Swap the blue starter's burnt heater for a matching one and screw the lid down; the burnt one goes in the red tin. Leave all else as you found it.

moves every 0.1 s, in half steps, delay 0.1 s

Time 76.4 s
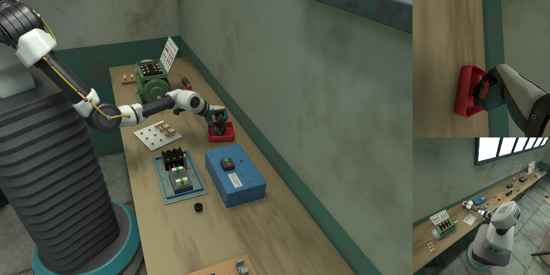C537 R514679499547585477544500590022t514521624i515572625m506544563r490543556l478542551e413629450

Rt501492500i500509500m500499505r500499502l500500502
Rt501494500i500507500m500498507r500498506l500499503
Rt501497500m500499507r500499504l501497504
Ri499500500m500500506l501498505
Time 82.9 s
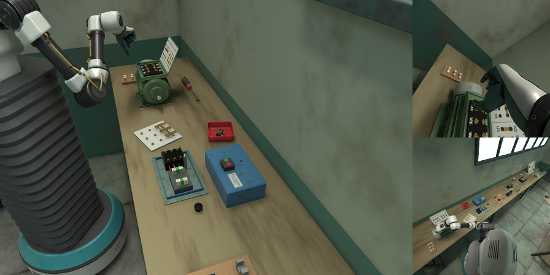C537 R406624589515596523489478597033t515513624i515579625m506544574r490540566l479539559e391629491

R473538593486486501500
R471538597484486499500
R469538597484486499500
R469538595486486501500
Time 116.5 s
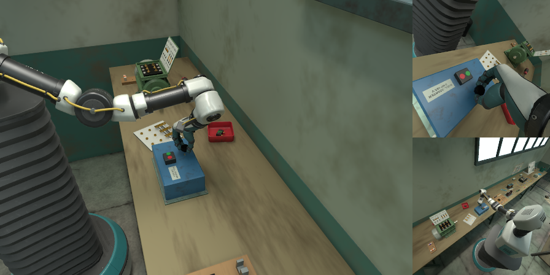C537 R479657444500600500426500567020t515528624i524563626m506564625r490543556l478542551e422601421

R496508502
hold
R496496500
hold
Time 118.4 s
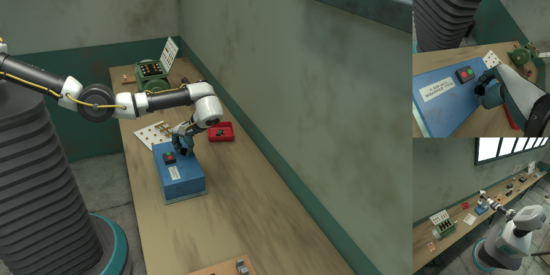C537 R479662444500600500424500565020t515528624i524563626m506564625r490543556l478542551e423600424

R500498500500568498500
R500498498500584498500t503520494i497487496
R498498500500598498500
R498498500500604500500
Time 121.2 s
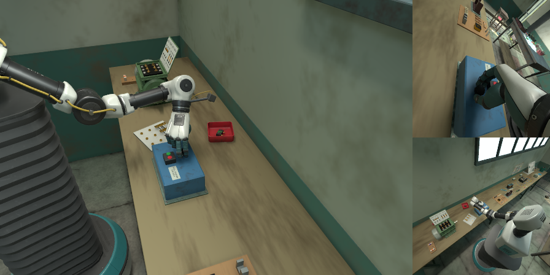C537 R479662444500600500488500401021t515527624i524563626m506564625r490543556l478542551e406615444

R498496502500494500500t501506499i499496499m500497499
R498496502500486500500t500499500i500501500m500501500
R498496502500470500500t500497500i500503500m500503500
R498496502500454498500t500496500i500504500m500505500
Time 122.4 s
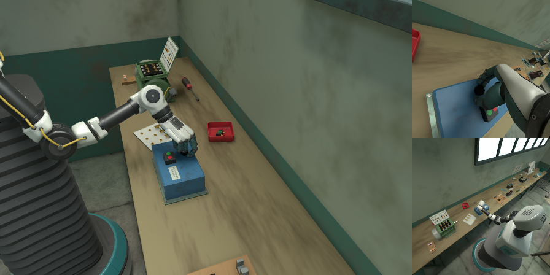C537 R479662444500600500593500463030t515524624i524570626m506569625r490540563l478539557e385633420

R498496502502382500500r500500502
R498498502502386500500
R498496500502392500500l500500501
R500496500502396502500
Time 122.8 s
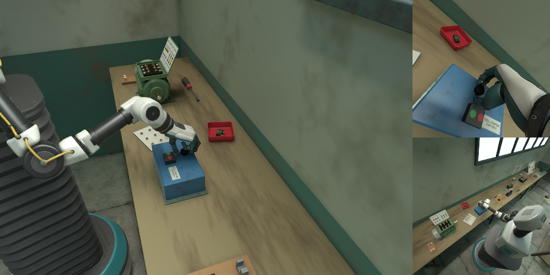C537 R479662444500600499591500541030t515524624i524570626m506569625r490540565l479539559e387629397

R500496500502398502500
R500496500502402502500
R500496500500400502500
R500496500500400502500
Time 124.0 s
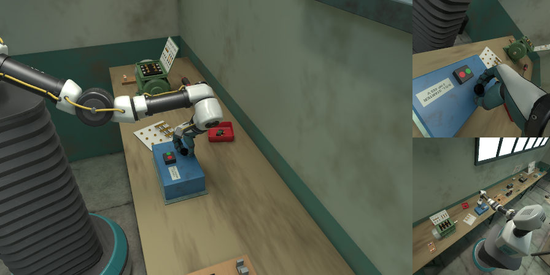C537 R480662445500600501428499569030t515524624i524570626m506569625r490540566l479539559e423601423

hold
hold
R496494502498508500500t500502500i500496500m500498500
R494494502500516500500t500505500i500493500m500495500
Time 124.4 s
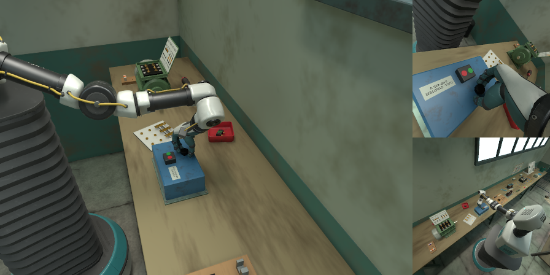C537 R479662444500600500424499565030t515524624i524570626m506569625r490540566l479539559e424598425

R494496500500532498500m500495500
R494498498500550498500t500505500i499499499m500495500
R496498498500572500500t500499500m500495500
R496496498500586500500t501507498i499493498m500496498
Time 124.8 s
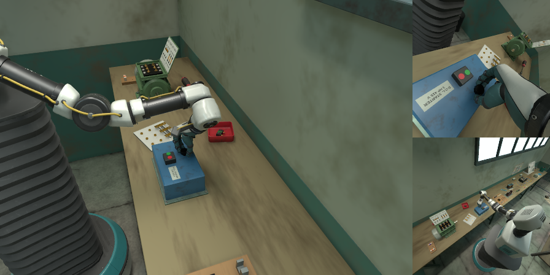C537 R479662445500600500439500579023t515527625i525566626m506565626r490540566l479539559e419606417

R496496498500596500500t502516496i499488498m500493497r500500497l500500497
R496496500500602500500t503522493i498486497m499490495l501500497
R496496500502604500500r500500497
R496496500502602498500t504522493i498487496m499489495r500500497l501501498
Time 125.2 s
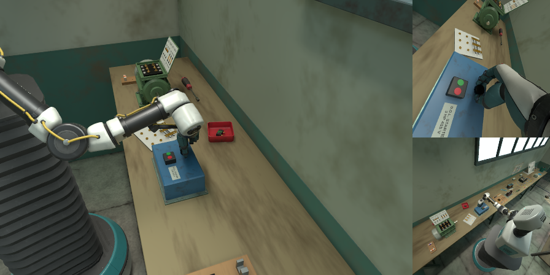C537 R479662444500600499497501600021t513528624i524564626m506564625r490540563l479539557e407615397

R498496502500600498500t505521493m500490496l500500498
R498496502500600498500r500500497l500500498
R498496502500604498500i497487496r500500497l500500498
R498496502500606498500
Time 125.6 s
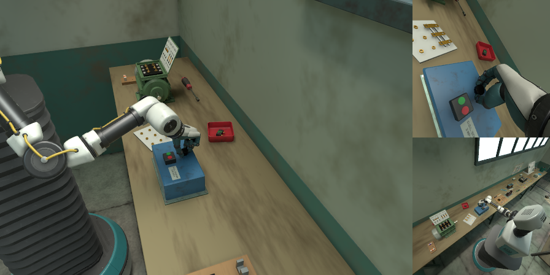C537 R479662444499600500562500578020t513529624i525564626m506564625r490540560l479540555e394622389

R498496502498610500500r499501498l500501498
R498496502498614500500
R498496502498618500500
R498496502498620500500t506521493r500501499l500501499
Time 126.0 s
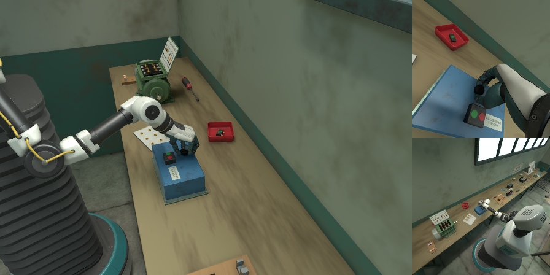C537 R479662444499600501599501516020t513529624i524564626m506564625r490541558l479541552e385631403

R498496502498620500500
R500496502496620500500
R500494502496620500500t505522493r500501499
R500494504498620500500
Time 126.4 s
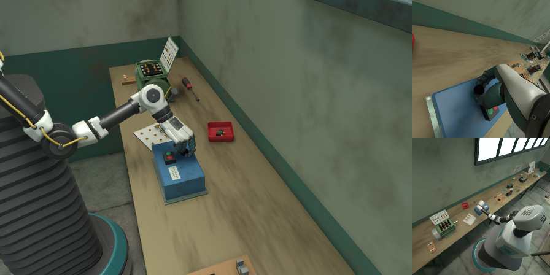C537 R479662444500600501579501439020t515528624i524564626m506563625r490542557l478542551e387632426

R500494502498618500500
R500494502498606502500
R500494502498584502500
R500494502498554500500
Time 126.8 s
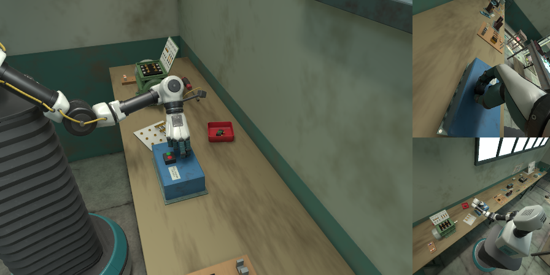C537 R479662444500600500513500401020t514528624i524564626m506563625r490542556l478542551e400621441

R498494502500526500500
R498494500500508500500
hold
hold
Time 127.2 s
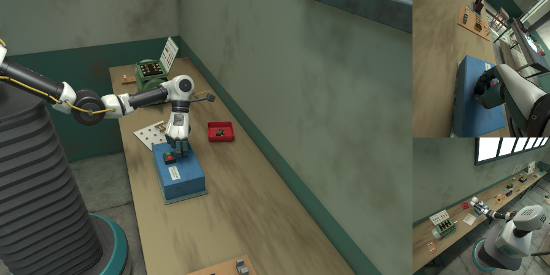C537 R479662444500600500488500401020t514528624i524564626m506563625r490542556l478542551e405615444

R500494502500494500500t503511497i499493498m500495498
R500494502500484500500t500499500i500499500m500499500
R498494502500466500500t500498500i500502500m500502500
R500494502500448500500t500496500i500504500m500504500
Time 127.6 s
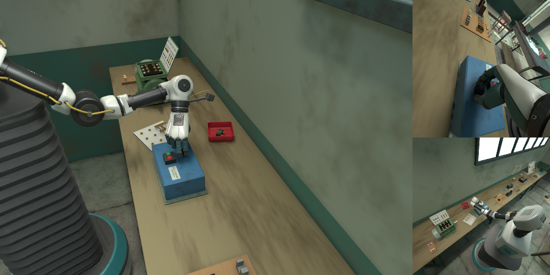C537 R479662444500600500495500400023t514526624i524565626m506564626r490542556l478542551e405616443

R498496502500422500500t501496500i500507500m500505500r500499502l500499501
R498496500500398500500t501498500i500505499m500505499r500497503l500498504
R494498500500386500500t501500500i500502499m500502500r500499506l500499503
R496496498500382498500i500499500r500499504l501499506
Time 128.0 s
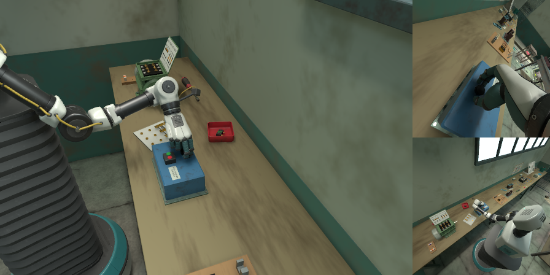C537 R479662445500600500550500413032t514523624i524571626m506570625r490540559l478540554e395626437

R498496500500382498500l501499504
R498496500500382500500r500500502l501499504
R498496502500382500500r500500502
R498496500500380500500r500500502
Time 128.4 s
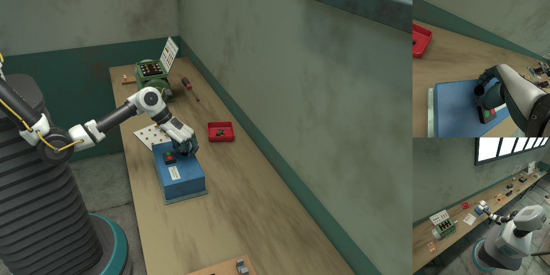C537 R479662444500600500597500477031t515524624i524570626m506570626r490540563l479539559e385633419

R498496500502384500500r500500502
R498498500502386500500r500500502
R498498502502392500500
R500496502502398500500
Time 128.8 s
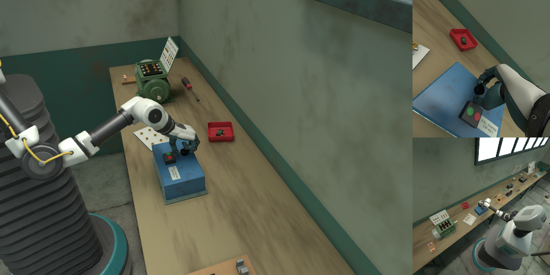C537 R479662444500600499584500554031t515524624i524570626m506570626r490540565l479539560e388628396

R500496502502402502500
R500496500502402502500
R500496500502402502500
R502496500500398502500
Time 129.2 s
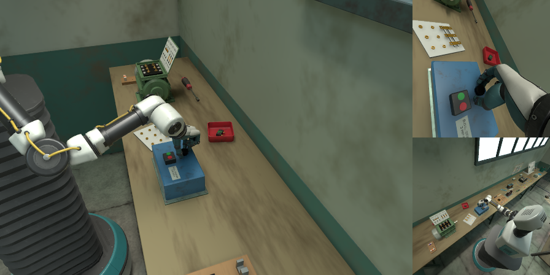C537 R479662444501600500532500595031t515524624i524570626m506570626r490540566l479539560e399619389

R500496500500394502500
R498494502500396500500
R498494502500402500500
R498494502500412500500
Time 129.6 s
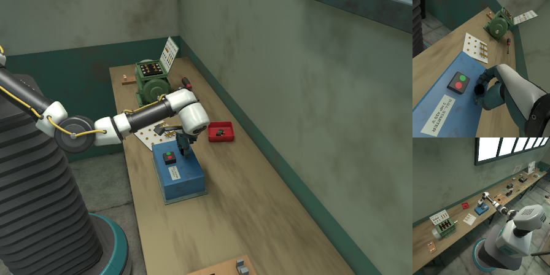C537 R479662444501600500463500593031t515524624i524570626m506570626r490540566l479539560e412612404

R496494502500424502500
R494494500498446502500
R492494500498472500500
hold
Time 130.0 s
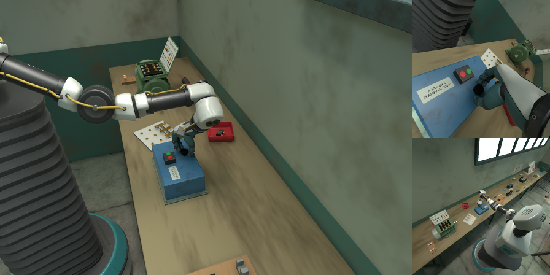C537 R479662445500600501425499566031t515524624i524570626m506570626r490540566l479539560e423601423

R494496498
hold
hold
hold
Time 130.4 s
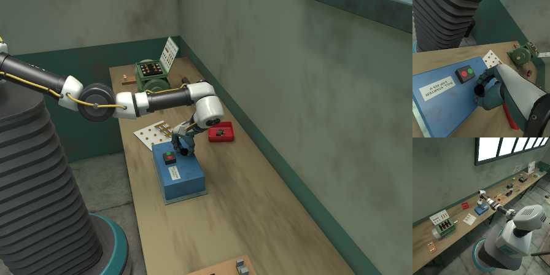C537 R479662444500600500424500565031t515524624i524570626m506570626r490540566l479539560e423600424

hold
hold
R494496500
hold
hold
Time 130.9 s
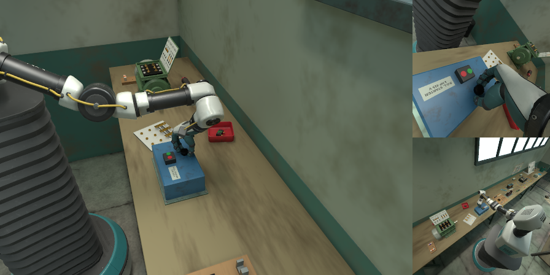C537 R479662445500600500424500565031t515524624i524570626m506570626r490540566l479539560e423600424

hold
R496496502500508500500t500505500i500493500m500495500
R496496502500516500500
R496496500500532500500t500505500i499493499m500494500
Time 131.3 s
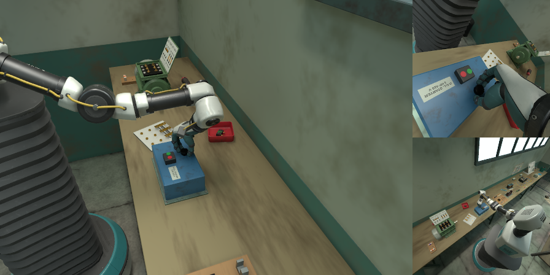C537 R479662445500600500426500568026t515526624i524566626m506567626r490540566l479539560e423600424

R496496498500550500500t500499500i499497499m500494500
R496496498500572500500i499498499m500497500
R496496498500590500500t502509498i499493498m500496498r500500499l500500499
R496496498500600500500t502518495i499489497m500493496r500500497l500500498
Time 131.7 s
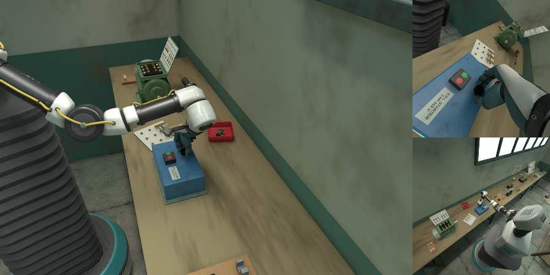C537 R479662445500600500457500590024t514525625i524564626m506564626r490540566l479539560e417609412

R496496498500602500500t503523493i498487496m499490495l501500497
R496496500500602498500m499489495r500500497
R496496500500602498500r500500497l501501497
R496496502502602498500i498487496r500500497
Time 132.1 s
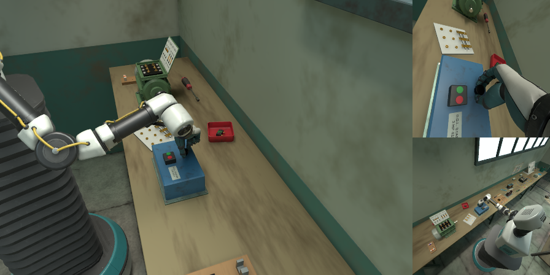C537 R479662444500600499525501597020t513528624i524563626m506564625r490540562l479539557e403617393

R496496502500602498500t505520494r500500497l500500498
R496496502500604498500r500500497l500500498
R496496502500606498500
R496496500500612500500r500501498l500501498
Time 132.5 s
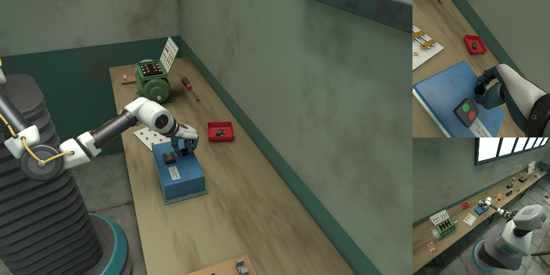C537 R479662444500600500581500558020t513528624i525563626m505564625r490540559l479540553e391624391

R496496500498614500500
R498496502498618500500
R496496502496620500500r499501499l500501499
R496496502498622500500
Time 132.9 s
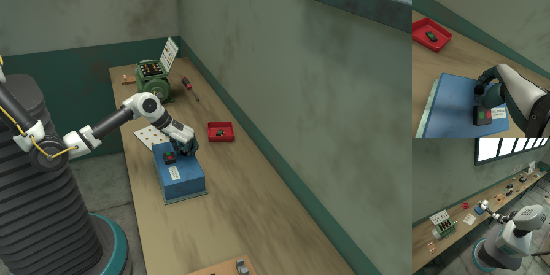C537 R479662444500600501599500484020t514528624i525563626m506564625r491541557l479541552e384633410

R498496502498620500500
R498496502498620502500r500502499
R498496502498620502500
R498496502498620502500
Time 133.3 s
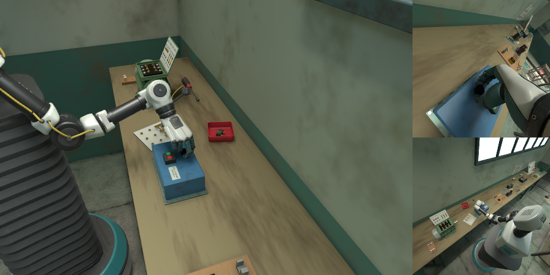C537 R479662444500600501556501417020t514528624i525563626m506563625r490542556l478541551e390630431

R496494502496604502500
R496494502498582502500
R496494502498550500500i497486495m500490496
R496494502500524500500
